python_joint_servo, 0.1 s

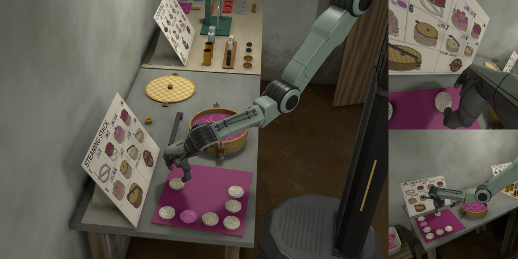R joints -51 38 54 -37 -89 86, 582 424 56, 0 0 -100, 81 -59 0, 38, tips 19 17 142, 20 96 143, 8 52 89, -13 48 79. Torso joints 698. Base. Camera 176 1644 1214, 22 -77 -60, -96 -27 0
arm.servo_j([-0.886, 0.657, 0.942, -0.642, -1.560, 1.505])
arm.gripper.move(0.038)
arm.move_thumb(0.019, 0.017, 0.142)
arm.move_index(0.020, 0.096, 0.143)
arm.move_middle(0.008, 0.052, 0.089)
arm.move_ring(-0.013, 0.048, 0.079)
torso.move(0.698)
base.move(0.000, 0.000, 0.000)

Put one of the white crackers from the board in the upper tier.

arm.servo_j([-0.890, 0.675, 0.868, -0.642, -1.516, 1.544])
arm.gripper.move(0.040)
arm.move_thumb(0.019, 0.015, 0.141)
arm.move_index(0.019, 0.097, 0.143)
arm.move_middle(0.008, 0.052, 0.090)
arm.move_ring(-0.013, 0.048, 0.080)
